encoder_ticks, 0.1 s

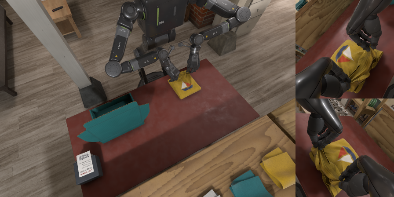R joints 51 43 -85 133 25 -75 67, 306 -64 61, -10 3 -99, 90 43 -7, 0, tips 16 39 125, 22 53 126, 4 51 125, -12 47 122, -28 49 109. L joints 69 42 -105 133 25 -69 81, 305 65 61, -9 -4 -100, -90 43 7, 0, tips 15 -40 124, 22 -50 126, 3 -48 124, -13 -46 122, -28 -48 109. Torso joints 340. Base. Camera 824 -473 932, -45 17 -88, 44 90 -5
2628,2532,1076,3561,2333,1191,2815,0,16,39,125,22,53,126,4,51,125,-12,47,122,-28,49,109,2835,2522,851,3563,2335,1266,2974,0,15,-40,124,22,-50,126,3,-48,124,-13,-46,122,-28,-48,109,340,0,0,2048

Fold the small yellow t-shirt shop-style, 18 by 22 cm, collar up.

2605,2531,1064,3543,2302,1211,2816,0,20,74,106,19,31,116,5,41,120,-12,47,122,-28,50,109,2819,2516,827,3546,2298,1282,2990,0,20,-75,105,18,-29,116,5,-40,120,-13,-47,122,-28,-49,109,338,0,0,2048
